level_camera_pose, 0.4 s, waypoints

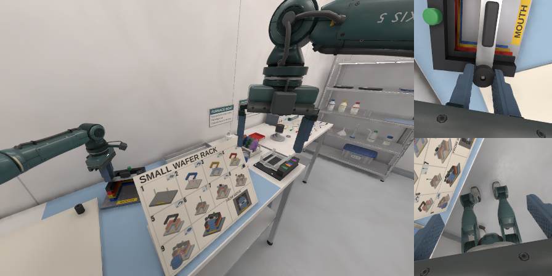R 136 144 271, 0 100 0, 98 0 -21, 110. L -419 407 462, 0 100 0, 13 0 -99, 24. Base. Camera 521, 0 44 90, 100 0 0
R534536318500600500598500479110 L395602366500600500513500401024 B500500500

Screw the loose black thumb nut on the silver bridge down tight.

L396602366500600500427500432000
